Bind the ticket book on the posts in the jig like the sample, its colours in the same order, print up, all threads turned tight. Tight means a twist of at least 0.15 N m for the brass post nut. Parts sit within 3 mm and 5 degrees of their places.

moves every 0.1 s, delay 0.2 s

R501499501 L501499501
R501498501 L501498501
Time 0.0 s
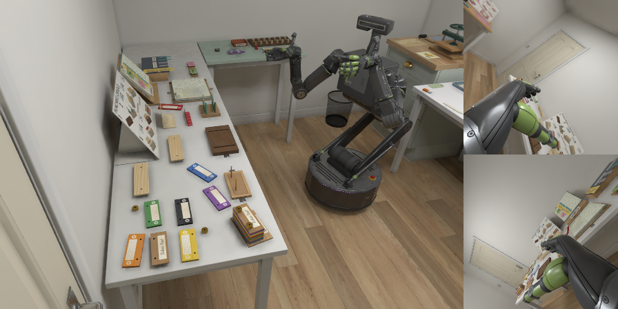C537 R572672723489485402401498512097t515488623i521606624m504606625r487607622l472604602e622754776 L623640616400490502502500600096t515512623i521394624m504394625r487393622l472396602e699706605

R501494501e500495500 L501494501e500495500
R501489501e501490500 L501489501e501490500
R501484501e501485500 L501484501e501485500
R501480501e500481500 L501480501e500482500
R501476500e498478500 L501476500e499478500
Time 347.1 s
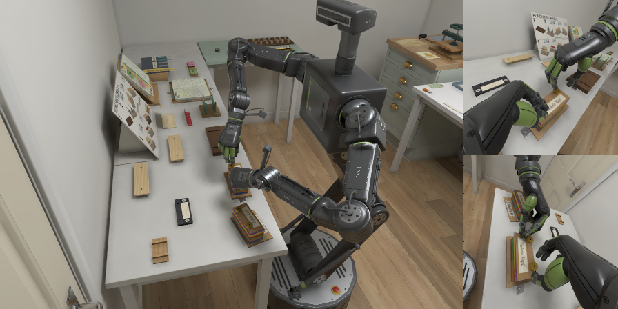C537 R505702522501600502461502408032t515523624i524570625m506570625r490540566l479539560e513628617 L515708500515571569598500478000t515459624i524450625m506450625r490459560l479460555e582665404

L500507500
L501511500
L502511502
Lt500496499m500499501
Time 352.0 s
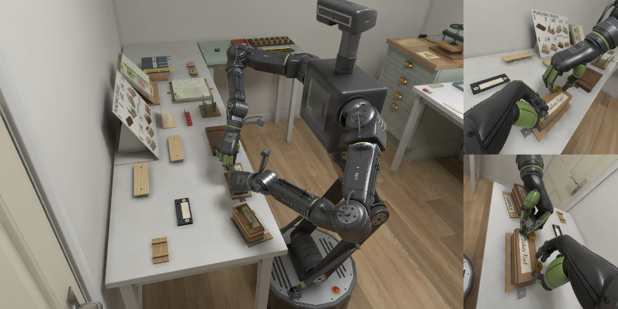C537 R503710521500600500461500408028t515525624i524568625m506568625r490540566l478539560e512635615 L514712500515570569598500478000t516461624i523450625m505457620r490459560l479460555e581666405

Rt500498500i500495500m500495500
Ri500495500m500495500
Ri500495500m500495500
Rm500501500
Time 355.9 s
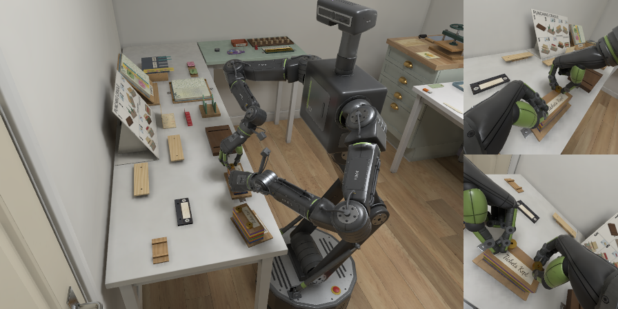C537 R503711521500600500405500467014t515529624i524558625m505558625r490543556l478542551e509647604 L514712500515570569598500478000t516460624i523450625m505457620r490459560l479460555e581666405

R500499500500501500500
R500499501500506500500i497490496
R500499501500511500500
R499499501500514500500
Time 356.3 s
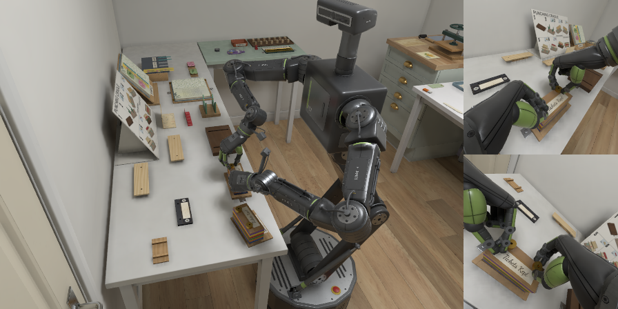C537 R503711521500600500405500468014t515529624i524558625m505558625r490543556l478542551e509647603 L514712500515570569598500478000t516461624i523450625m505457620r490459560l479460555e581667405

R499499501500513500500
R500499501500508501500t502522492i498488495
Rt502525491i498487495m500489495 Lm500494505
R500499501500501500500t502528489i497486494m500488494
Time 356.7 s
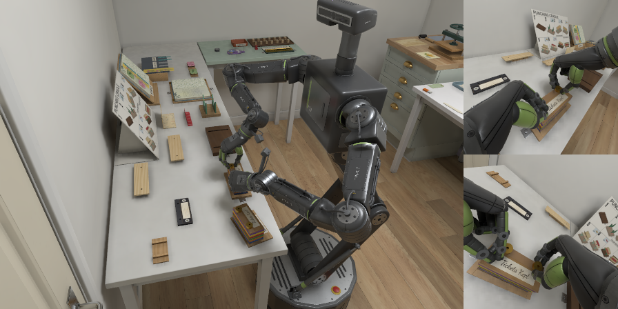C537 R503711522500600500401500485014t516529624i523558625m505557625r490543556l478542551e508650599 L514712500515570569598500478000t516460624i523450625m505457620r490459560l479460555e581667405

Rt502525491i497487495m500489495
Rt502522493i498489496m500491496
R500499501501501500500t502527490i498486495m500489494
R500499501501506500500t503529488i498485494m500487493
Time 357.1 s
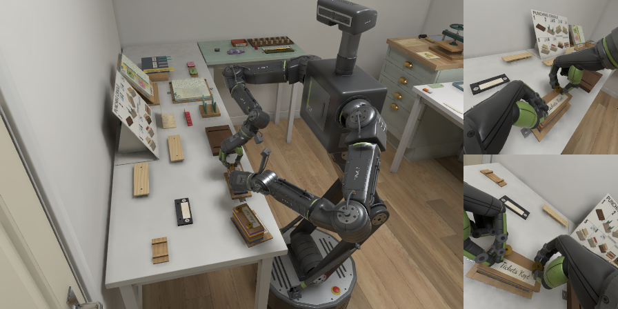C537 R503711522500600499401500488014t515529624i523558625m505557625r490543556l478542551e508651598 L514711500515570569598501478000t516460624i523450625m505457620r490459560l479460555e581667405

R499499501500511500500t502529488i497485494e498501490
R499499501499513500500t502526490i497487494m500489494
R499499501500513500500t502522493i497489496m500491496
R500499501500508500500t503525491i498488496m500489495
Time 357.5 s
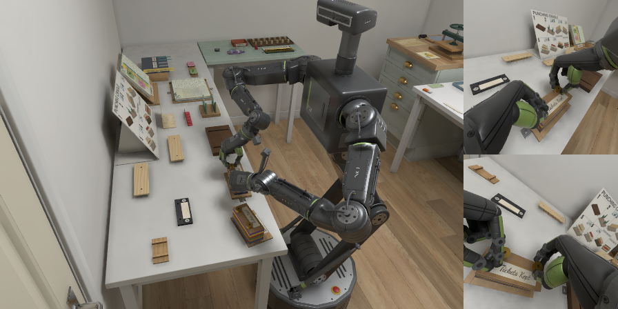C537 R503711522500600500400500501014t514529624i524557625m506557625r490543556l478542551e507651595 L514711500515570569598501478000t516460624i523450625m505457620r490459560l479460555e581667405

R500499501500503500500t503528489i497487495m500488494
Rt504530488i497486494m499487493
hold
Rt503522492i498489495m500490495
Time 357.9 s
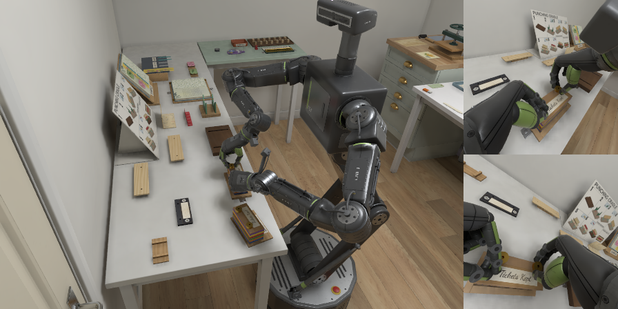C537 R503711522500600500400500509014t514529624i524558625m507558625r490543556l478542551e507652593 L514711500515570569597501478000t516460624i523450625m505457620r490459560l479460555e581667405

Rt501508498i499496499m501497499 Lt499496499
Rt500499500i500501500m501501500
Rt500497500i500503500m500503500
Rt500496500i500505500m500505500
Rt500496500i500510500m500509500r500499502l500498504
